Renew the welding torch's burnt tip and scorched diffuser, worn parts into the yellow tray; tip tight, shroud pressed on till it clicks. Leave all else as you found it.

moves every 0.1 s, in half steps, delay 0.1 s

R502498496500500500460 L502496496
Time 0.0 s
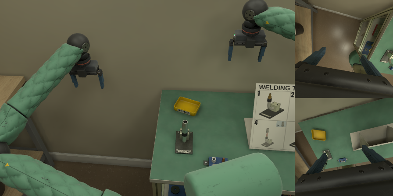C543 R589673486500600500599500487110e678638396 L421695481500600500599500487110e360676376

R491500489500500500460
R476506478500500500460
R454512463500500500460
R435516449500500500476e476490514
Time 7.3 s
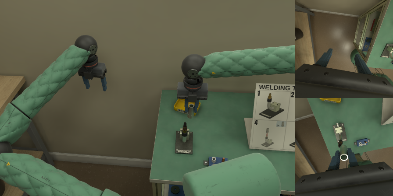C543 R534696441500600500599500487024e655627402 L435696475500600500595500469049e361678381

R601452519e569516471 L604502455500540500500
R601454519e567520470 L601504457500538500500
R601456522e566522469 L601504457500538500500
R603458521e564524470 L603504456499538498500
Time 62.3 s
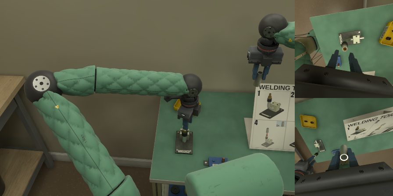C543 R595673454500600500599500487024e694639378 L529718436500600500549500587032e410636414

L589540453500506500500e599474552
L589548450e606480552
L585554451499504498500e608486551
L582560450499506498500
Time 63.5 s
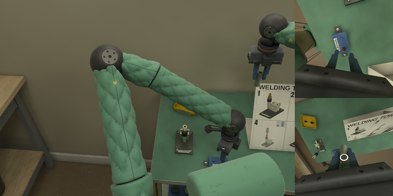C543 R595673454500600500599500487024e693639378 L564746417499600500557500582032e455631433

L500520500
L497540499e519518521
L497546499e522518522
L497534499
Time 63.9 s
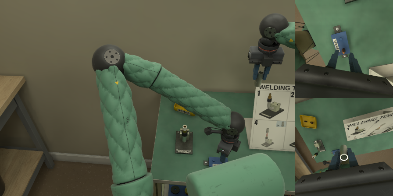C543 R595673454500600500599500487024e693639378 L564752417499600500557501582032e459632436

L498520497
hold
hold
L499496498500500500468
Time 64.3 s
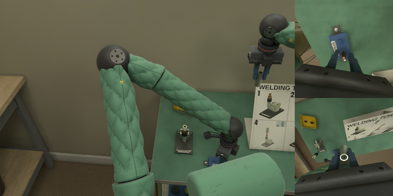C543 R595673454500600500599500487024e693639378 L564756417499600500557500582032e460633437

hold
hold
hold
hold
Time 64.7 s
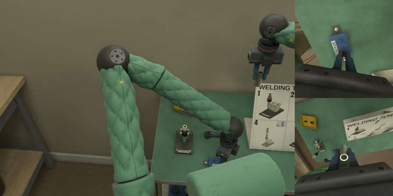C543 R595673454500600500599500487024e693639379 L564756417499600500557501582011e460633437

hold
hold
L497498499
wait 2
L497478499502496499500
L496452501502490499500
L491422501502486499500
L488402503500482500500e451472463
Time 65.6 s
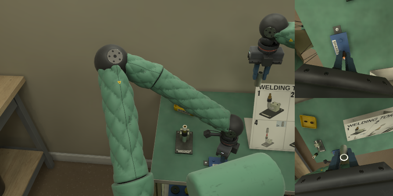C543 R595673455500600500599500487024e693639379 L564750418500600500553500585011e455630433

L473392510500480500500e434474455
L457396519500480500500e422484455
L437410532500478500500e406498457
L421428543498480501500e401510460
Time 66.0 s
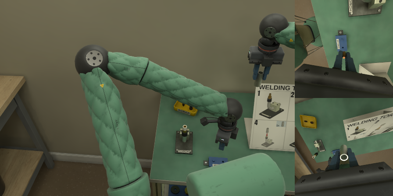C543 R595673454500600500599500487024e693639379 L557728421500600501540499592011e438625422

L409448548498480501500e396520463
L403462550500480500500e400528465
L402472551501480502500e406534466
L407478547501480502500e417536469
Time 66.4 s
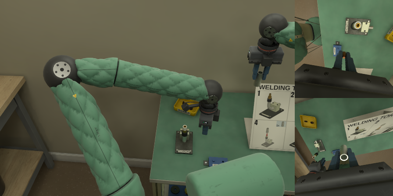C543 R595673454500600500599500487024e694639378 L538718431501600500526500597011e415630412

L426484537501484502500e438530476
L450488526501488502500e463520488
L476494514e487510499
hold
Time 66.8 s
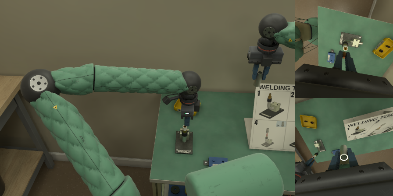C543 R595673454500600500599500487024e694639378 L524715439500600500515500599011e405634407

L501498497
hold
hold
hold
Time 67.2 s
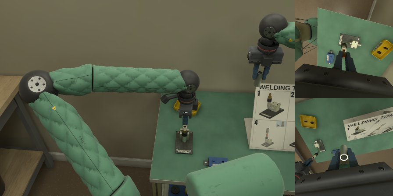C543 R595673454500600500599500487024e694639379 L524715439500600500515500599011e405634407

L501498497
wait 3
L502510499
L502522499
L501522497
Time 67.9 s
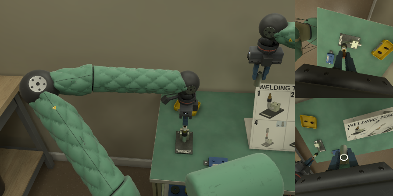C543 R595673454500600500599500487024e694639378 L524717439500600500515500599011e405635408

L501516497
hold
L501502497
hold
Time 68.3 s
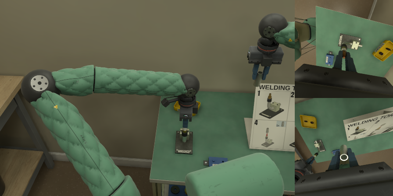C543 R595673454500600500599500487024e694639379 L524719439500600500515500599011e406635409

hold
L501502497500546500500e497524521
L501502497500590500500
L501502497499608498500e488554539
L501502497500612500500
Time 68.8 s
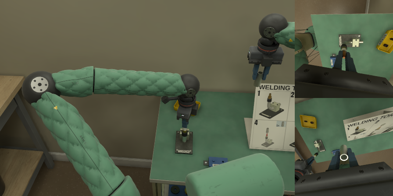C543 R595673454500600500599500487024e693639378 L524719439500600500545500589011e404639412

L501502497500612500500e492550539
L502502499499612498500
L502502499500612500500e496548534
L502502499500614500500
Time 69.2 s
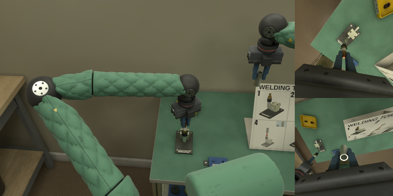C543 R595673454500600500599500487024e693639379 L524719439500600500596500529011e401649418

L502502499500612500500e499546532
L502502499500612500500
L503502498500612500500e500542529
L503502498500612500500
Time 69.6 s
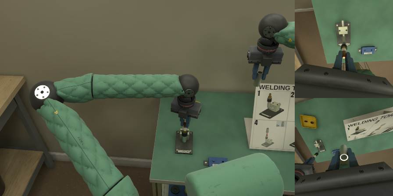C543 R595673454500600500599500487024e694639379 L524719439500600500581500441011e399660424

L503502498500612500500e503542527
L503502498500612500500
L503502498500614500500e505540526
L505502497500612500500
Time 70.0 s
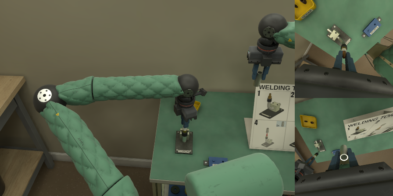C543 R595673454500600500599500487024e694639378 L524719439500600500511500401011e399667428

L505502497500612500500e507538524
L505502497500612500500
L505502497500614500500e507542524
L504502495500614500500
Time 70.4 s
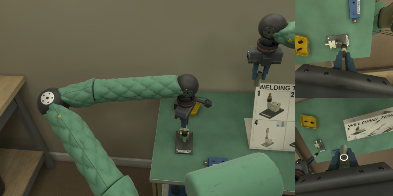C543 R595673455500600500599500487024e694639378 L524720439500600500435500424011e399674432

L504502495500612500500e507538522
L504502495500612500500
L504502495500614500500e508536519
L504502495500612500500
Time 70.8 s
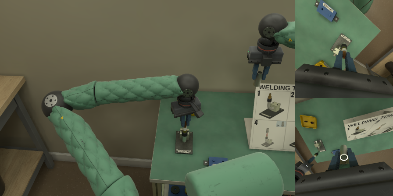C543 R595673454500600500599500487024e694639378 L524720439500600500400500494011e400681435

L501502494500614500500e508542519
L501502494500614500500
L501504494500614500500e507540517
L501504494500604500500
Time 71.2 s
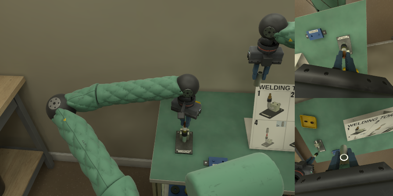C543 R595673454500600500599500487024e694639378 L524720439500600500422500562011e401687438

L501502494498568501500
hold
L499502496500506500500
hold
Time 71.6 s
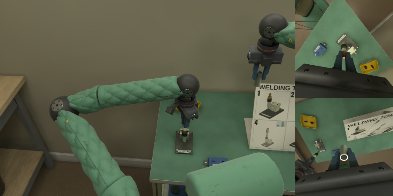C543 R595673454500600500599500487024e694639378 L524720439500600500461500592011e402691439

hold
L499504496500500500510
hold
hold
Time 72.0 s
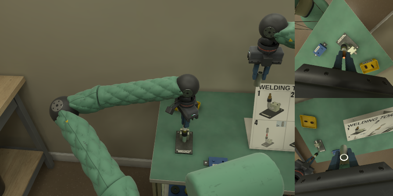C543 R595673454500600500599500487024e694639378 L524720439500600500461500592020e402691439

L501498497
L502496499500492500500
L501496497500456500500e499486496
L501496497500418500500
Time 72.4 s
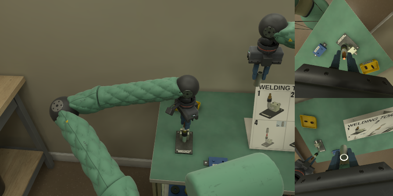C543 R595673454500600500599500487024e694639378 L524720439500600500455500590021e402690439

L501496497500398500500e496476491
L499496498500392500500
L499496498500392500500e495474489
L499498498500390500500
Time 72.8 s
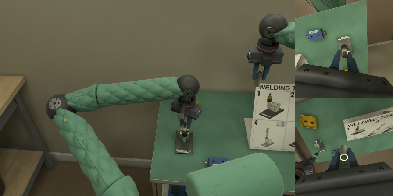C543 R595673454500600500599500487024e694639378 L524720439500600500411500545021e401685437

L501496497500392500500e498474489
L501496497500394500500
L501496497500392500500e499472488
L499498498500392500500
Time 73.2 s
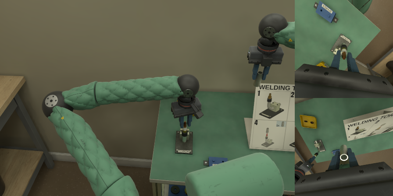C543 R595673454500600500599500487024e694639378 L524720439500600500409500458021e400677433

L499496498501394502500e502470489
L501496497500394500500
L501496497500394500500e501470487
L499498498500390500500
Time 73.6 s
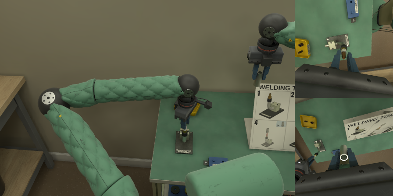C543 R595673454500600500599500487024e694639378 L524720439500600500456500410021e399672430

L501496497501392502500e504468488
L501496497500392500500
L501496497500392500500e506470487
L499496498500394500500
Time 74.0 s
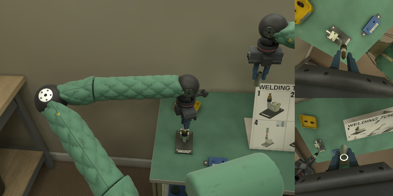C543 R595673454500600500599500487024e694639378 L524720439500600499544500410021e399663426

L499496498500394500500e507468486
L501498497502394499500
L501496497503394501500e509464484
L501496497500392500500
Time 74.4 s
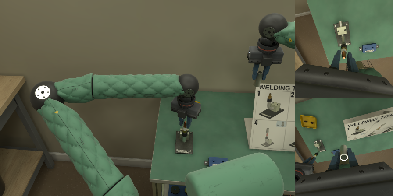C543 R595673454500600500599500487024e694639378 L524720439500600500591500458021e400657422

L502496499500392500500e511464483
L500498500500394500500
L499496498500394500500e513460480
L501496497500394500500
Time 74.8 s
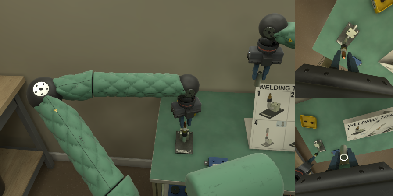C543 R595673454500600500599500487024e694639378 L524720439500600500589500545021e402646416

L501496497500394500500e517458479
L501496497500400500500
L499496498502434499500
hold
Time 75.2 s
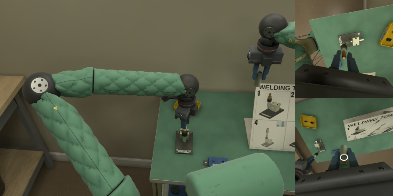C543 R595673454500600500599500487024e694639378 L524720439500600499536501593021e404638411

hold
L499498498500500500479
hold
hold
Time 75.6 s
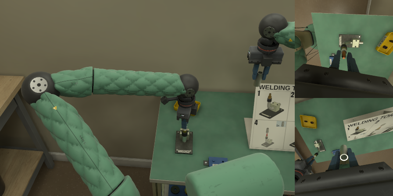C543 R595673455500600500599500487024e694639379 L524720439500600500532500595011e404638411

hold
L501498497500508500500
L501498497500546500500e502520521
L501498497500588500500
